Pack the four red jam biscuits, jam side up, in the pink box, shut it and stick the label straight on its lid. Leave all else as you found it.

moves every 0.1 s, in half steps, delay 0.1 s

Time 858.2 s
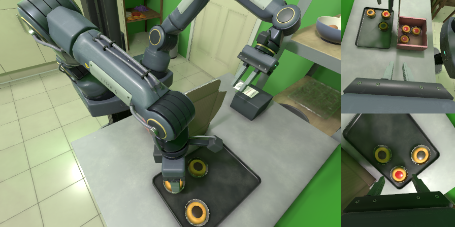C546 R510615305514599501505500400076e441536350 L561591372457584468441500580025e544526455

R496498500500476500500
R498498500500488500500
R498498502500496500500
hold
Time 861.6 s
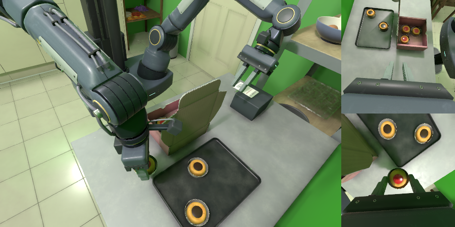C546 R487608312514599500505499400060e419523360 L561591372457584468441500580025e544526455

R477500591500510502500
R497500598500510502500
R521500595502510500500
R542500588502510500500
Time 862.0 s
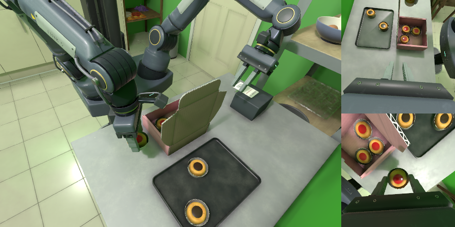C546 R483608332514599499497499400060e414518370 L561591372457584468441500580025e545526455

R556500581500510500500
R562502573500510500500
R566502571500510500500
R570500572500510498500
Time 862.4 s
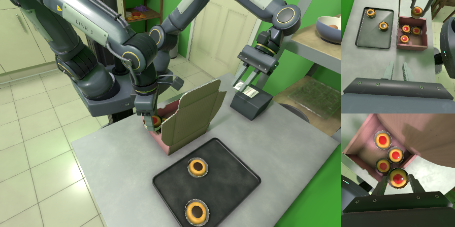C546 R496609349513599498489499401060e422517371 L561591372457584468441500580025e545526455

R570500572500510498500
R563500565500508500500
R551500553500506500500
R536500538502504498500
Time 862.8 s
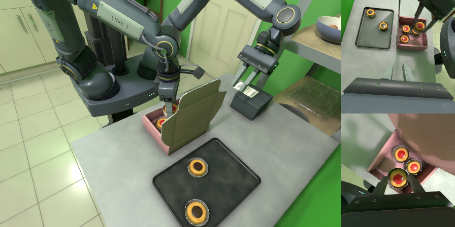C546 R511609364513599497483499402060e433518373 L561591372457584468441500580025e545526455

R517500521502502498500
hold
hold
hold
